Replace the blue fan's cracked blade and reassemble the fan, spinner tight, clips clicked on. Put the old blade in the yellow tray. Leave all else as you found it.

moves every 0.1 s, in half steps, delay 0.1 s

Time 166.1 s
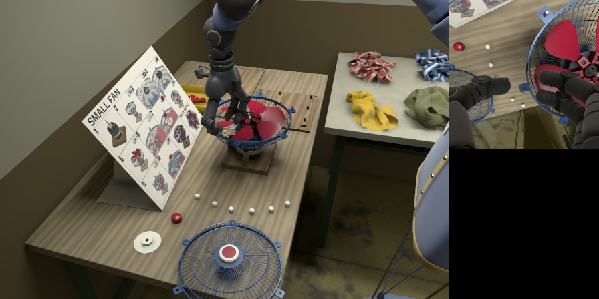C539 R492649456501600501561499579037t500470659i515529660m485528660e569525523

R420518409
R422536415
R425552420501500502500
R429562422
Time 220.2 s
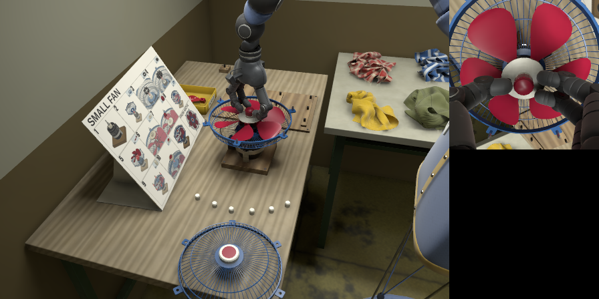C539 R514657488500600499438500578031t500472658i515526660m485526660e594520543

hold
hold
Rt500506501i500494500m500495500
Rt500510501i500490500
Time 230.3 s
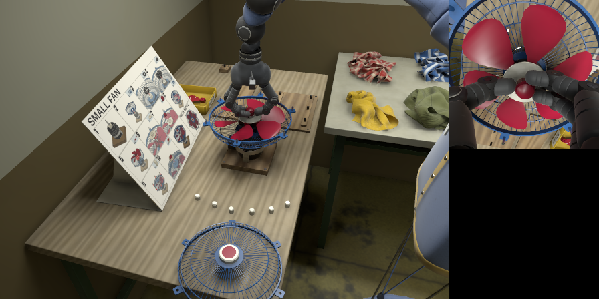C539 R514658486500600500400500506019t500476658i515511658m485524662e590543559

R500496504500502500500t500496500i500520501m500503499
Ri500510501
Ri500501501
Ri500497501
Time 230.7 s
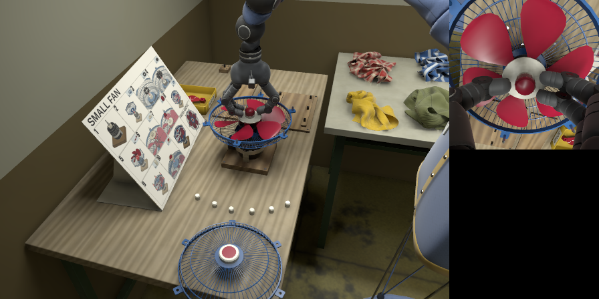C539 R514658488500600500400500507037t500470658i515531659m485529661e590543559

hold
Ri500498500
hold
hold
R502476496t500493502i500508502m500507501e511484498
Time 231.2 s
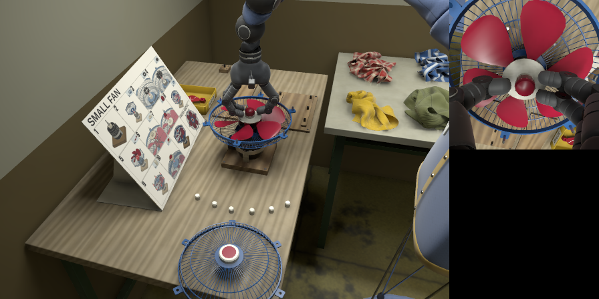C539 R514658488500600500400500507035t500470658i515528660m485528661e590543559

R499456491500498500500e515456483
R496450467500484500500i500507501e505440463
R492460439500466500500e483450451
R484478405500446500500e455468441
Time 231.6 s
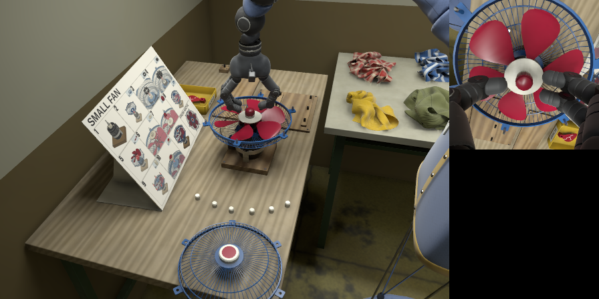C539 R514650483500600500400500499048t500464660i515535662m485535661e590532552

R478492381500432500500e436478430
R476502366500424500500e427482419
R479502364497422499500e429486415
R480502365497422499500e427504423
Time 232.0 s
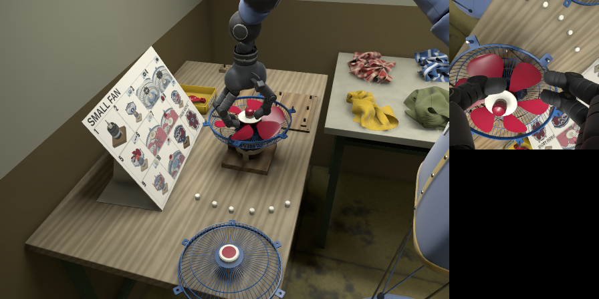C539 R509649459500600500413500451049t500464660i515536661m485535661e575527533

R479506368498424501500e428510421
R479520371497426502500e429510412
R480532373497428502500e432510408
R480548377498430501500e430518407
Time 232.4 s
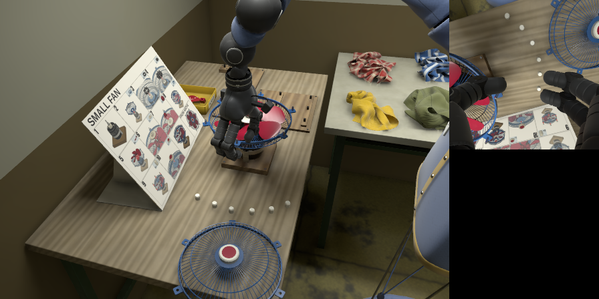C539 R504652431501600499453500412049t500464660i515536661m485535661e560528513

R481558382498432501500e434526405
R483564385497434502500e438530404
R483564385497434502500e444530403
R482562388497436502500e448532398
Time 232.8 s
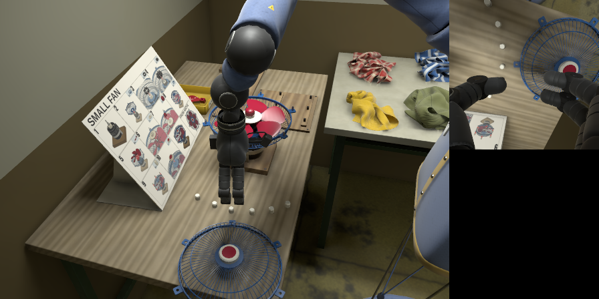C539 R500665406501600499502499400049t500464660i515536661m485535661e546533491

R481560393497440502500e456534402
R485548414498452504500
R491532442498466504500
R496514472497482502500
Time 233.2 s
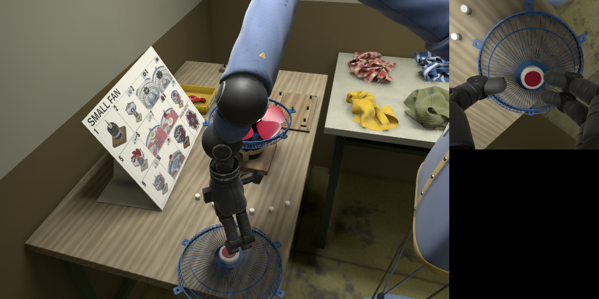C539 R496676386501600499541498409049t500464660i515536661m485535661e539538472

hold
hold
hold
hold
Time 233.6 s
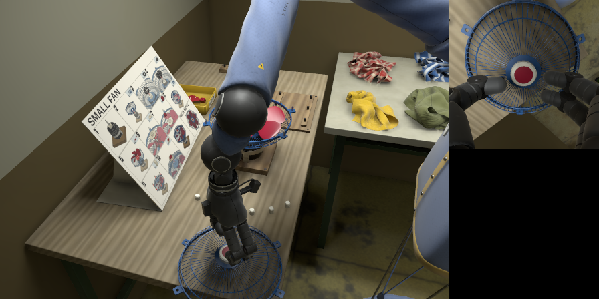C539 R496678384501600497545497411049t500464660i515536661m485535661e539539472

R501498497
R501508497t500500499i500499500
R502526499t500505498i500495499m500496499
R502538499501502502500t500503499i500496499m500497499
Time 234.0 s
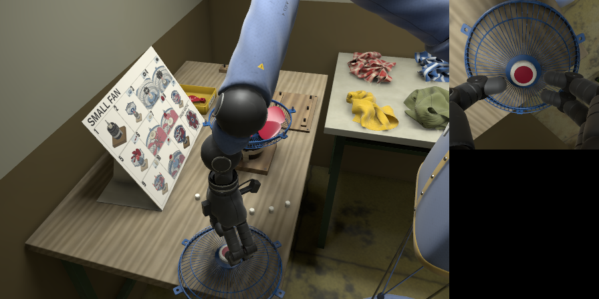C539 R496679384501600497545497411049t500464660i515535661m485535661e538540472

R502540499t500504499m500497499
R502532499t500513495i500489496m500489496e487520491
R502524499500500500500t500501500i500498500m500498500
R502514499
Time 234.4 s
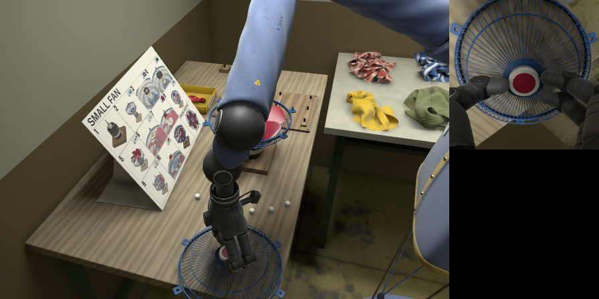C539 R496687384501600498545498410038t500470658i515530660m485530660e536544471

R502512499t500498501i500501500
Rt500498501
Rt500499501
hold
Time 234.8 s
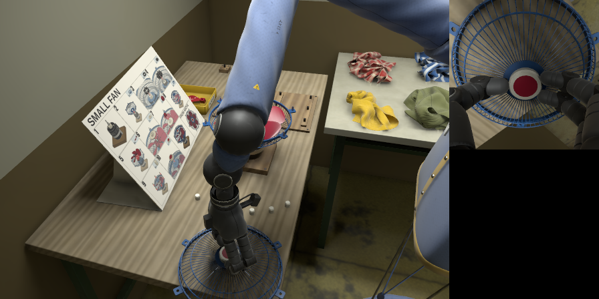C539 R496688384501600498545498411042t500467659i515532660m485531660e535545471

Rt500509497i500493498m500493497
Rt500518493i500486495m500485494
Rt500524488i500480492m500479491
hold
Rt500523489
hold
R503492501
R503476501
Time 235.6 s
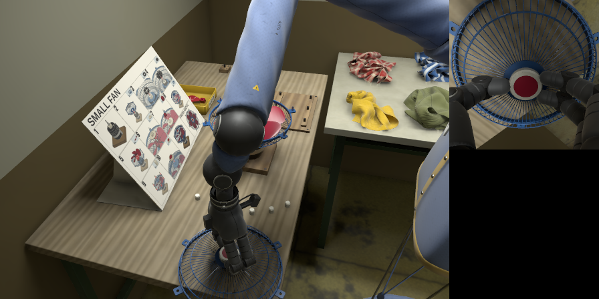C539 R496688384501600498545498411037t500470658i515530660m485530660e535545471

R504450509500502500500
R506426527e531454533
R509410544500504500500e542440547
R512402556
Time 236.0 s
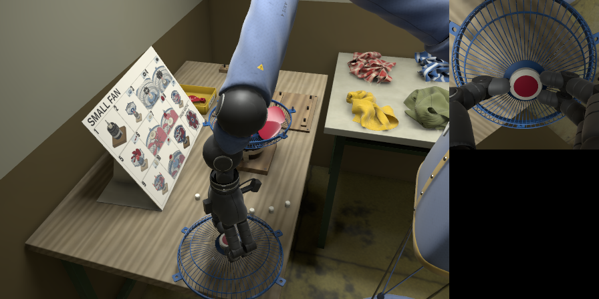C539 R497675390500600498543498410037t500470658i515530660m485530660e541536477

R513398561500504500500
R511400562502504499500
R511400562501504497500e557442551
R512398559501504497500e562442548
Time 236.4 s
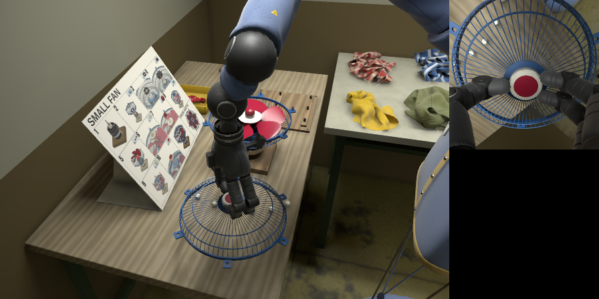C539 R499654403500600497540498409037t500470658i515530660m485530660e553523490

R513404565502506499500e562450553
R514420577502506499500e561460558
R515442593502506499500e558470568
R518466605502508499500e554486577
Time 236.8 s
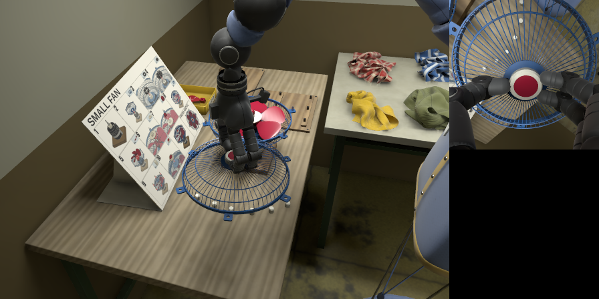C539 R502637420500600497537498407037t500470659i515530660m485530660e567513504

R521482610502508499500e554494580
R521486610502508499500e554498577
R521486610502508499500e556498576
R519488611502508499500e558500572
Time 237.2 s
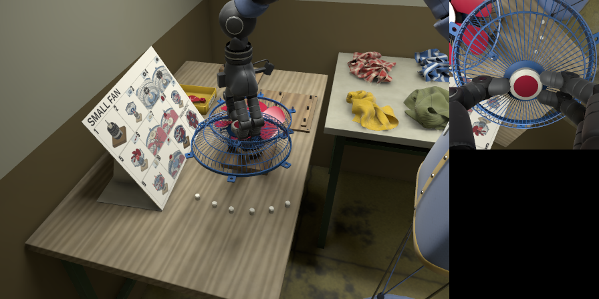C539 R507635444500600497531497405037t500470659i515530660m485530660e580512521

R519494611502508499500e559504569
R519500611502510499500e555510567
R522504612502508499500e555512567
R522506612502508499500e554514562
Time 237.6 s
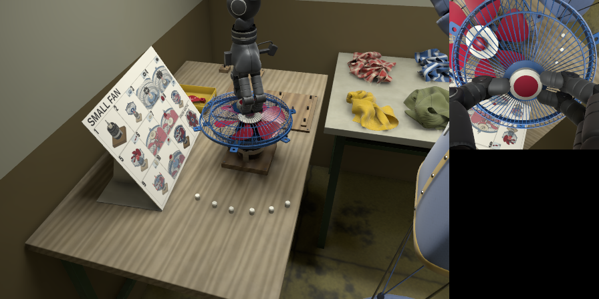C539 R511635468500600497525497403037t500470659i515530660m485530660e593514536

R520510601502508499500e549516554
R516514585503506501500e538520544
R510522556503504501500e519520533
R503528524e499518517
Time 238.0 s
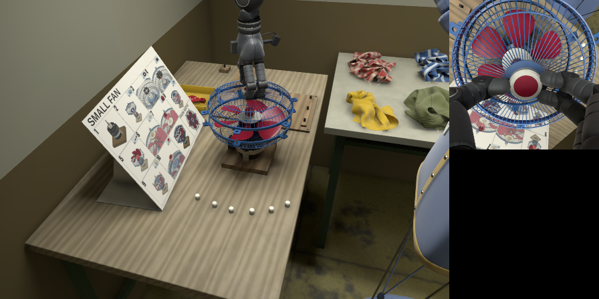C539 R514639487500600497521497402037t500470659i515530660m485530660e602518547

R501522502e490512506
hold
R502498496
hold
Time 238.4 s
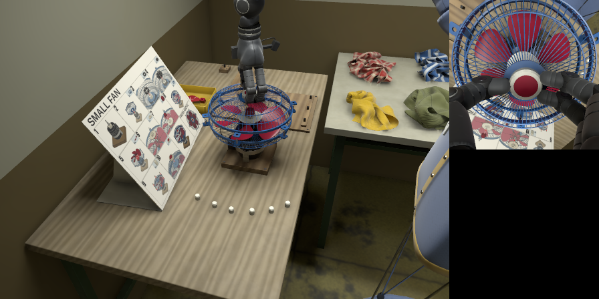C539 R514642488500600498520498402037t500470659i515530660m485530660e601519547

R502496499
hold
hold
R501498497
R499504498
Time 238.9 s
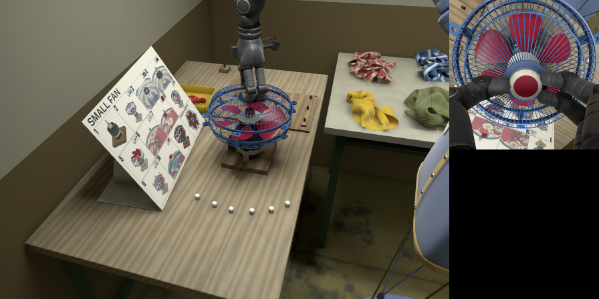C539 R514642488500600498520498402037t500470659i515530660m485530660e600519547

R498510497502500499500
R498512497
R501510497
R502508496
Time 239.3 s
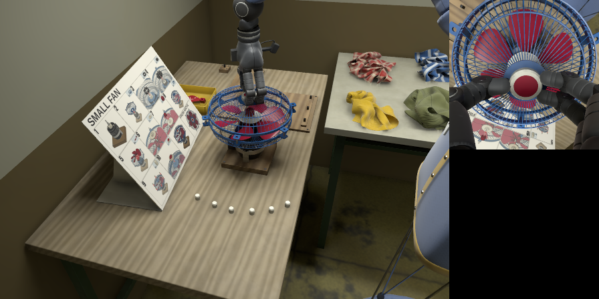C539 R514645488501600498520498402037t500470659i515530660m485530660e598520547

R502508496
R501512497
R501514497
R501508497
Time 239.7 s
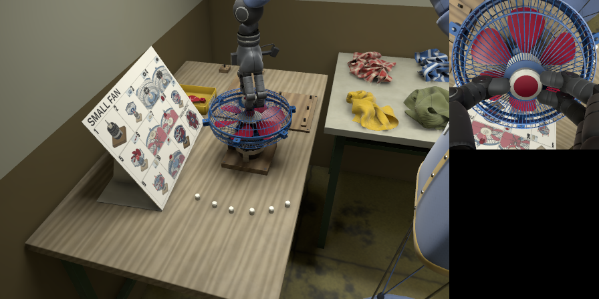C539 R514648488501600498520498402037t500470659i515530660m485530660e597522548

hold
hold
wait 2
R501498497t500512494i500490496m500490496
Rt500500501i500499500m500499500
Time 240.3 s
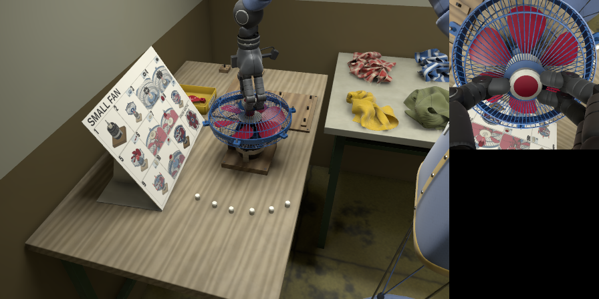C539 R514649488501600498520498402037t500470659i515530660m485530660e597522548

Rt500498500i500501500m500501500
Rt500497500i500503500m500503500
Rt500497499i500504501m500504500
Rt500495502i500505505m500506503
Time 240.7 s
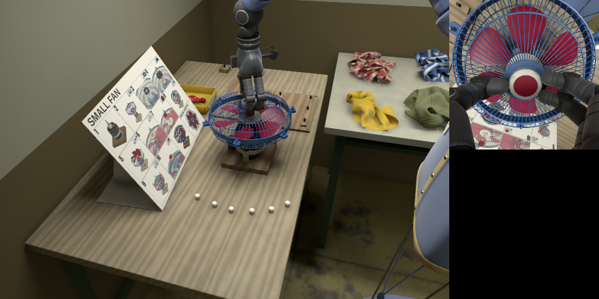C539 R514649488501600498521498402044t500467659i515533660m485533660e597522548

Ri500504503m500504503
Ri500502502
R502486496
R502464496i500502501e515482493
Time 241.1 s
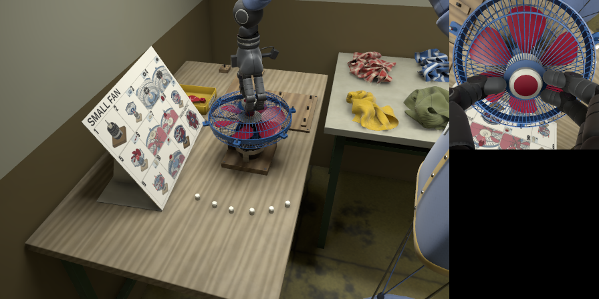C539 R514648488501600498521498402051t500463661i515536663m485536663e597522548

R501444497i500501500e521474489
R502436496e521474489
R501452497e515484493
R501476497
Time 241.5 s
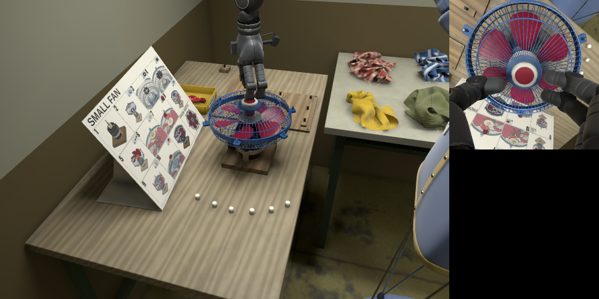C539 R514637488500600498521498402052t500462661i515537663m485537663e602516545

hold
hold
R501498497
Rt500497503i500502502m500502502
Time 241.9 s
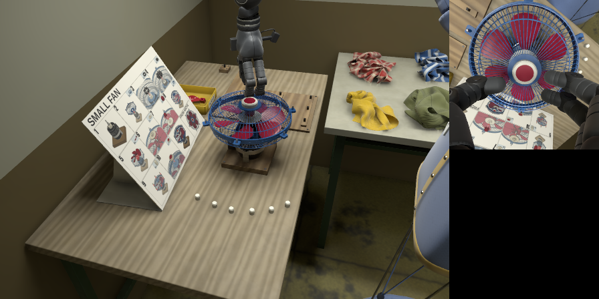C539 R514636488501600498520498402052t500462661i515537663m485537663e602516545

Rt500485511i500514510m500514510
Rt500467517i500533516m500533516
Rt500455513i500543513m500543513
Ri500537505m500537505
Rt500479499
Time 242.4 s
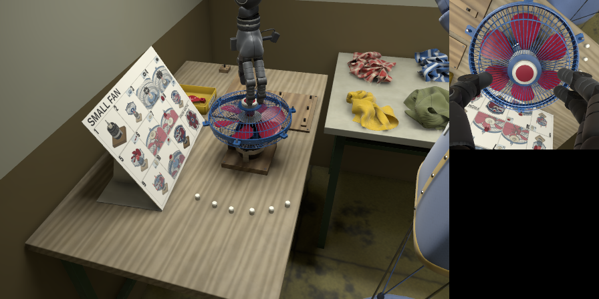C539 R514636488501600498521498402130t500423679i515576680m485575680e602516545

Rt500490497i500509498m500510498
Rt500495498i500503499
hold
R497496492500502500500t500508500i500492500m500491500
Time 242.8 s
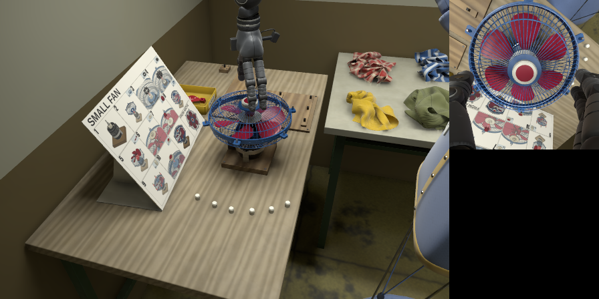C539 R514636488501600498521498402152t500409677i515590678m485590678e602516545

R489496483500504500500t500513500i500488500m500488500
R477496472500506500500t500512500i500489500m500488500
R466496458500508500500t500509500i500489500m500489500
R457494447500510500500t500507500i500489500m500489500e451500465
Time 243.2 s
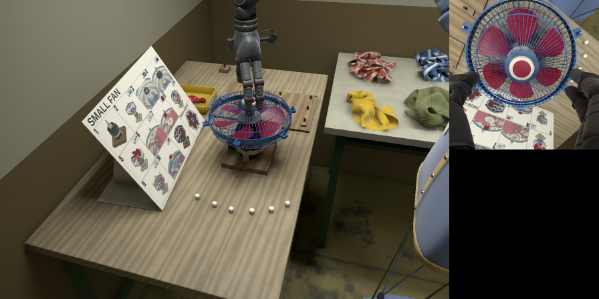C539 R510636484501600498517498402134t500421677i515578678m485577678e597516542

R449494440500512500500t500506500i500489500m500489500e444500457
R444498436500512500500t500506500i500489500m500489500e439508456
R444506436498512501500t500506500i500489500m500489500e440514458
R444508436499514503500t500507500i500489500m500489500
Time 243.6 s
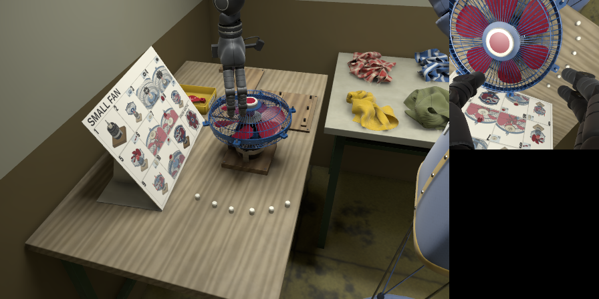C539 R499636472501600498509498400112t500429677i515564678m485564678e584517531

R447508436499514503500t500508500i500489500m500489500
R447514436501514502500t500509500i500489500m500488500
R448520438501512502500t500509500i500488500m500488500
R448528438498512501500t500509500i500488500m500488500e441528457
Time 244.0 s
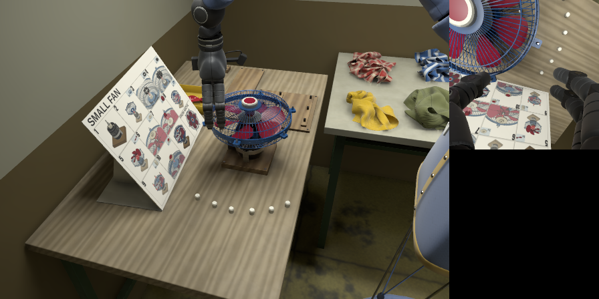C539 R487639459501600498498498400089t500439677i515551678m485550678e571521521

R450532441498512501500t500509500i500488500m500488500
R456542447499510503500t500509500i500488500m500488500
R463554453499510503500t500511500i500488500m500488500
R472566463499508503500t500511500i500487500m500487500
